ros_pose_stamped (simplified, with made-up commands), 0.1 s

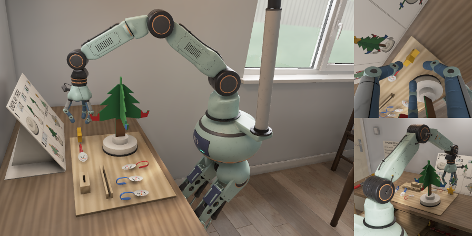R 569 -139 900, 0 2 -100, -99 -12 -1, 50, tips 0 -33 147, 29 16 146, -28 16 147. Base. Camera 666 949 1372, -42 -82 -39, -90 42 9
pose: {position: {x: 0.5694, y: -0.1392, z: 0.9002}, orientation: {x: -0.749, y: 0.662, z: 0.004, w: 0.008}}
gripper: {position: 0.0497}
thumb: {thumb_x: 0.0000, thumb_y: -0.0329, thumb_z: 0.1469}
index: {index_x: 0.0285, index_y: 0.0162, index_z: 0.1465}
middle: {middle_x: -0.0285, middle_y: 0.0163, middle_z: 0.1467}
base: {forward: 0.0000, left: 0.0000, turn_left: 0.000}

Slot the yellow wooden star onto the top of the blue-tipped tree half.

pose: {position: {x: 0.5717, y: -0.1401, z: 0.8882}, orientation: {x: -0.704, y: 0.710, z: -0.005, w: 0.008}}
gripper: {position: 0.0495}
thumb: {thumb_x: 0.0000, thumb_y: -0.0329, thumb_z: 0.1470}
index: {index_x: 0.0285, index_y: 0.0160, index_z: 0.1470}
middle: {middle_x: -0.0283, middle_y: 0.0170, middle_z: 0.1470}
base: {forward: 0.0000, left: -0.0002, turn_left: 0.000}
